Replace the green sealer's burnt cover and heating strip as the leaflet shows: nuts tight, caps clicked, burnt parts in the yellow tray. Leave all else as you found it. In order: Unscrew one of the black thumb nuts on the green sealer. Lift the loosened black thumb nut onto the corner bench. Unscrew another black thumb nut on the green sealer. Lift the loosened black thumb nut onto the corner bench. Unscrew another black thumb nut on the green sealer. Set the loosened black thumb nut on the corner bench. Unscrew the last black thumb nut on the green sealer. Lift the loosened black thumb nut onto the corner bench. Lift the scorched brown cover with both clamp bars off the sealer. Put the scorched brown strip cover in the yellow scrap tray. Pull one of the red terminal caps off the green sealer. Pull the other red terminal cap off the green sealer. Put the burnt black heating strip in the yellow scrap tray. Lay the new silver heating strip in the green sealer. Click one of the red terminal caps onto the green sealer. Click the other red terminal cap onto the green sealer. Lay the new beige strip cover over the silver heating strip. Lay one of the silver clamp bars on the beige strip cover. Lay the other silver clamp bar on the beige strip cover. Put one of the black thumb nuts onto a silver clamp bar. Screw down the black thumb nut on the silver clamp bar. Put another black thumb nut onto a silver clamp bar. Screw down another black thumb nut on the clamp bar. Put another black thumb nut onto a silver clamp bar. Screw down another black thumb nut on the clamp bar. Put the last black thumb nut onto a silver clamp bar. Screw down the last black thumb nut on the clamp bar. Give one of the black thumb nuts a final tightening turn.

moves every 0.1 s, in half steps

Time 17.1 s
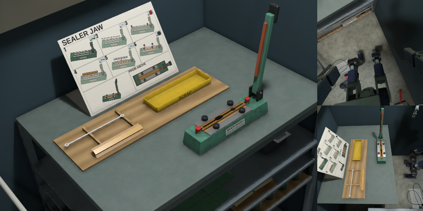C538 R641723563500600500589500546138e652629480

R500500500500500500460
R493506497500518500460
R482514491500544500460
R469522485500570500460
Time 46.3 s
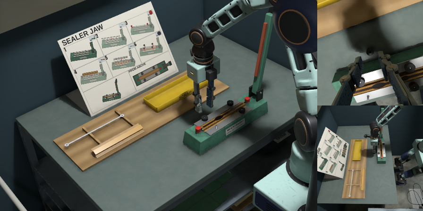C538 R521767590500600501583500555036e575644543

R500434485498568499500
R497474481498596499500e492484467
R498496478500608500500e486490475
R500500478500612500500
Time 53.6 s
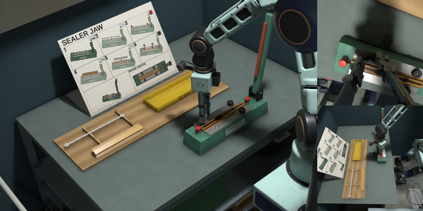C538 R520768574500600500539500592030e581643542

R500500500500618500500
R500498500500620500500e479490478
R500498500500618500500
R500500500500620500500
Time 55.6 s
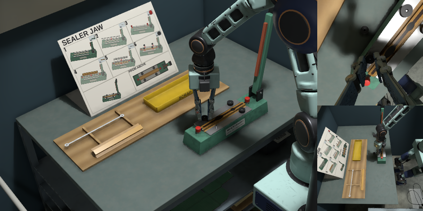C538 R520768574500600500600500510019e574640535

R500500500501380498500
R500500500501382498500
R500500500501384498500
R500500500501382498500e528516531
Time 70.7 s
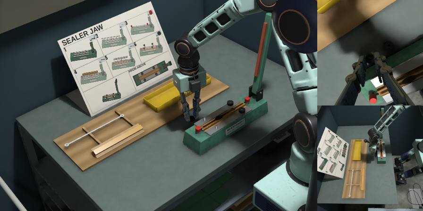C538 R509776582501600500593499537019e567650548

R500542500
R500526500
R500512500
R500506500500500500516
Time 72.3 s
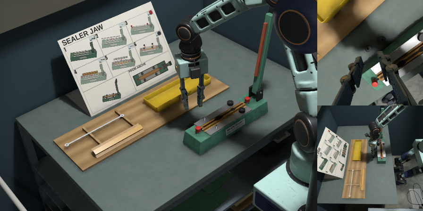C538 R512759582500600501598500518036e572643540

R546472499498592499500
R552496500498602499500
R554500500500604500500
R554500500500606500500
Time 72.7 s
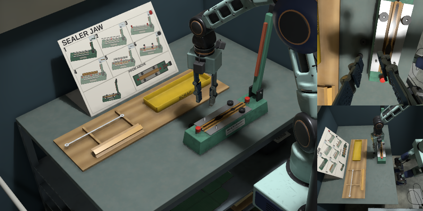C538 R523757582500600500583500444036e574638531

R554500500500606500500
R554500500500606500500
R553500502500604500500e513490479
R554500500500606500500e514490482
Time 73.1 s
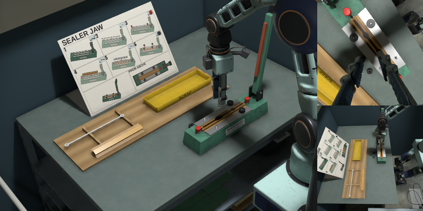C538 R535757582500600500518500402036e576635525

R556500501500606500500
R554500500500606500500
R552500500500604500500
R550502499498598499500
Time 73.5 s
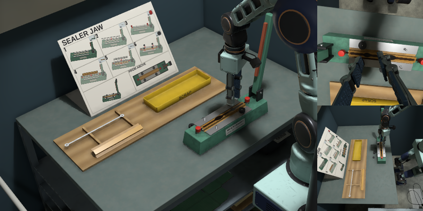C538 R546757582499600500442500418036e578633521

R543504500498588499500
R530512501501562498500
R519518501501538498500
R509514499500516500500
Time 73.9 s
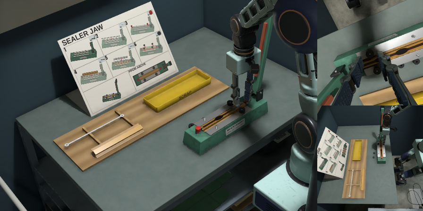C538 R552760582500600500414500448036e578633520

hold
R500500500500500500500
hold
R500502500
R498518499
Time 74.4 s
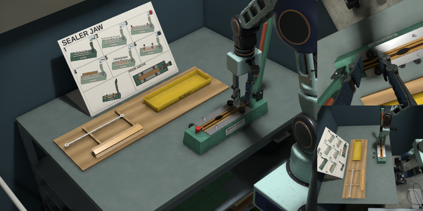C538 R552761582500600500414500449036e578633521

R498536499
R498538499
R500528500
R500514500
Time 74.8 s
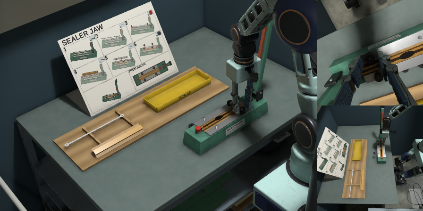C538 R552768582500600500414500449036e576635525

hold
hold
R501500498500500500475
hold
hold
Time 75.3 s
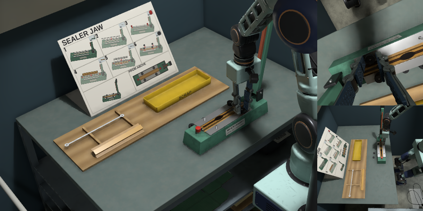C538 R552768582500600500414500449022e576635525

hold
hold
hold
hold
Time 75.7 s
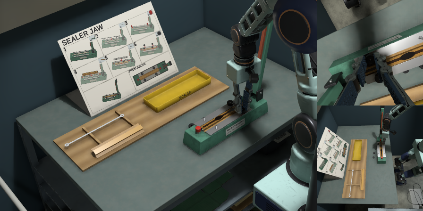C538 R552768582500600500414500449020e576635525

hold
R497498501500452500500
R497498501500404500500
R497498501500386500500
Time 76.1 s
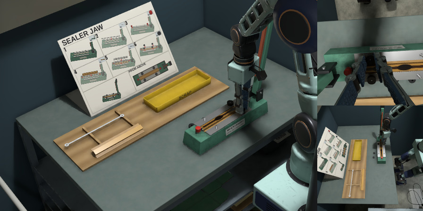C538 R552768582500600500445500416020e577635526

R497498501500384500500
R498498499500386500500
R498498499500386500500
R498498499500386500500
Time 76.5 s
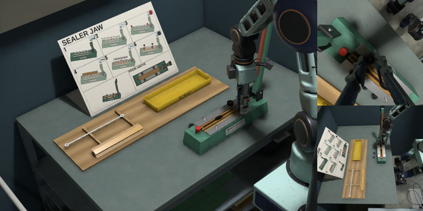C538 R552768582500600500517500401020e580635527

R498498499500384500500e525502508
R498498499500382500500
R498498499500382500500
R498498499500386500500
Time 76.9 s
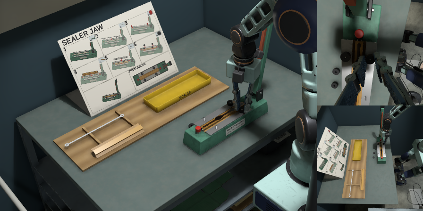C538 R552768582500600500587500450020e584636529

R498498499498388499500
R499498497498386499500
R499498497500384500500e527504513
R501498498500386500500
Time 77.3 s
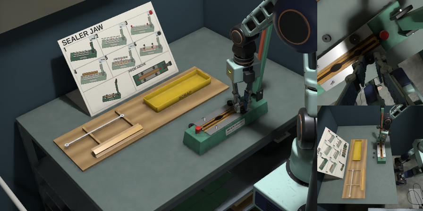C538 R552768582500600500594500533020e589636531

R501498498500386500500
R501498498499384497500
R501498498501384498500
R501498498500386500500e534512516
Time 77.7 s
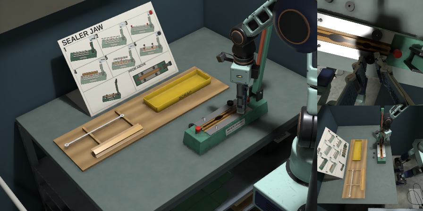C538 R552768582500600500526500597020e594638534

R501498498500386500500
R500498500500386500500
R500498500500392500500
R502498501500432500500
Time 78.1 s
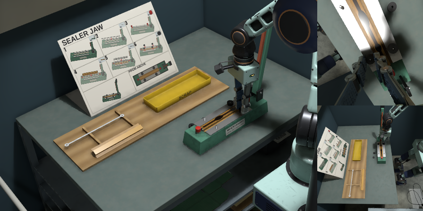C538 R552768582500600500449500586020e602641537

hold
hold
hold
R500498500500550500510e486494492
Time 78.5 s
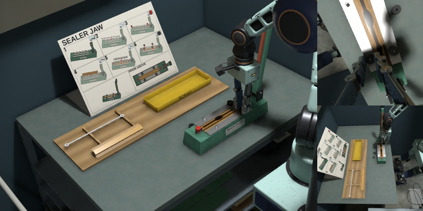C538 R552768582500600500449500586021e603641538

R500498500500600500500
R500500500500620500500
R500500500500618500500
R500500500500620500500
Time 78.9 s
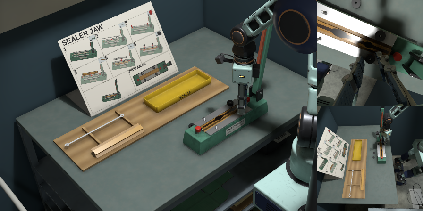C538 R552768582500600500535500594030e595638534

R500500500500620500500e475492488
R500500500500618500500
R500500500500618500500
R498498499500618500500
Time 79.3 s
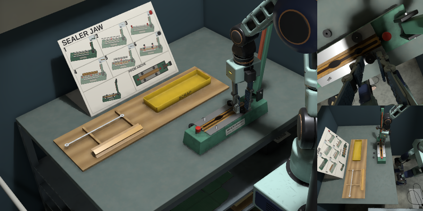C538 R552768582500600500591500542030e589636531

R500500500500620500500
R500500500502620501500
R500500500502618501500
R500500500499618502500e488498493
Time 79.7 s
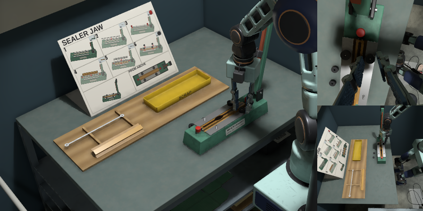C538 R552768582500600500584500445030e584635529

R500500500499618502500
R500500500500618500500
R498498499500616500500
R500498500500620500500
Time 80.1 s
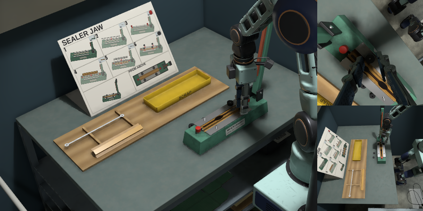C538 R552767582500600500510500401030e580635527

R502500501500602500481
R500500500500520500500
R500500500500430500500e517500507
R500500500500390500500
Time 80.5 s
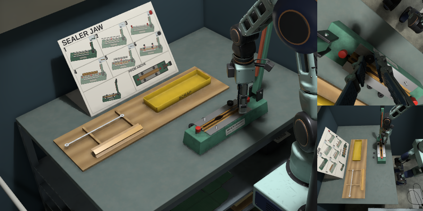C538 R552767582500600500515500401021e580635527

R500500500500380500500
R500500500501380498500
R500500500501380498500
R500500500500382500500
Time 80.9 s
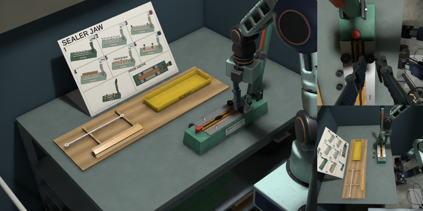C538 R552767582500600500587500450020e583635528

R500500500498380499500e527504513
R499500502498382499500
R499500502500382500500
R499500502501382498500
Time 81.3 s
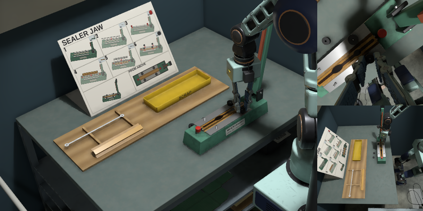C538 R552767582500600500593500536020e589636531

R499500502501380498500
R499500502500380500500e529508514
R499500502500382500500
R497500501500380500500
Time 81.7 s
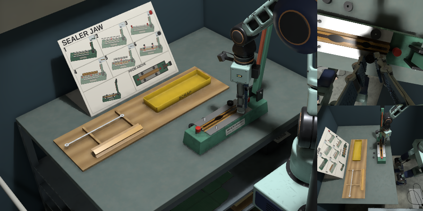C538 R552767582500600500540500592020e594638533

R498500499500382500500e534512518
R498500499500380500500
R498500499500388500500
R498500499500432500500
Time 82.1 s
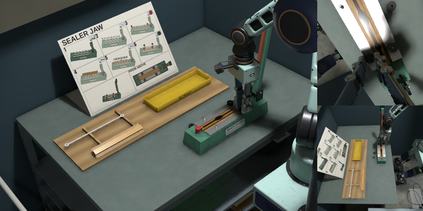C538 R552767582500600500450500586020e601640537

R498500499500476500500
hold
hold
R498500499499550502510
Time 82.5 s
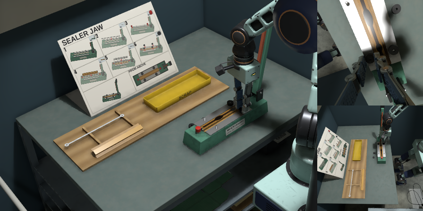C538 R552767582500600500449500586021e602641538

R498500499499600502500e474488485
R500500500500618500500
R502500501500620500500
R500500500500620500500
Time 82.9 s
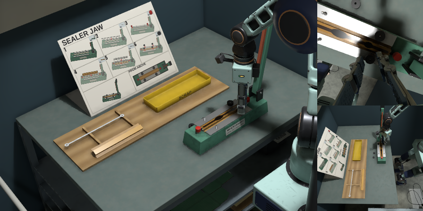C538 R552767582500600500524500597031e595638534

R500500500500618500500
R500500500500620500500e477492488
R501498498500618500500
R501500498500616500500
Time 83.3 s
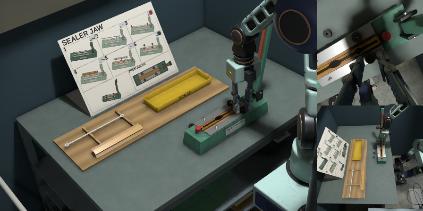C538 R552767582500600500591500542031e589636531

R500500500500618500500
R499500502500618500500
R500500500500618500500
R500500500502618501500
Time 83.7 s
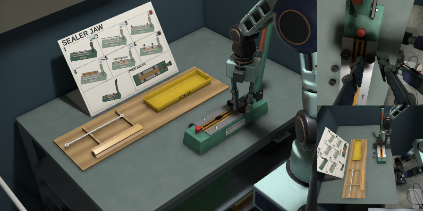C538 R552767582500600500590500456031e584636529

R500500500502620501500e489498491
R500500500500618500500
R500500500500618500500
R498498499500618500500
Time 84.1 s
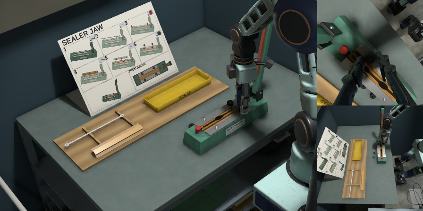C538 R552767582500600500510500400031e580635527

R501498498500602500481
R502500501500518500500
R500502500500430500500
R500500500500388500500
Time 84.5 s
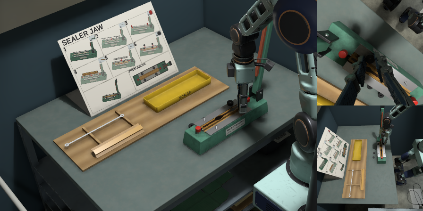C538 R552767582500600500503500400021e579635527

R500500500500380500500e522502509
R500500500500382500500
R500500500500380500500
R500500500500378500500
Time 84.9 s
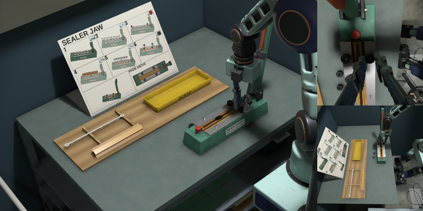C538 R552767582500600500587500450021e584635528

R500500500500378500500
R500500500500382500500e524504514
R500500500501382498500
R500500500501380498500
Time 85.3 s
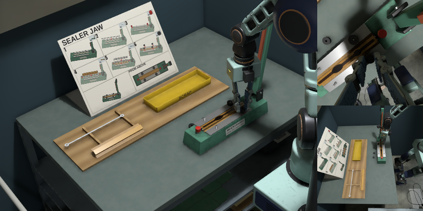C538 R552767582500600500596500527021e588636530

R500500500501382498500
R500500500501382498500e528508516
R500500500501380498500
R500500500501382498500
